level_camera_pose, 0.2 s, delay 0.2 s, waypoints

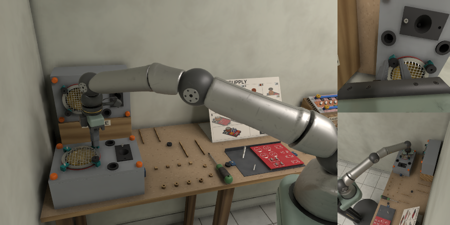R -252 515 774, -4 100 3, 50 5 -87, 26. Base. Camera 670, 2 45 89, 100 -4 0
R437629444496600503550505413026 B500500500

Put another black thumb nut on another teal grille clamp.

R437626444496600503549505413032
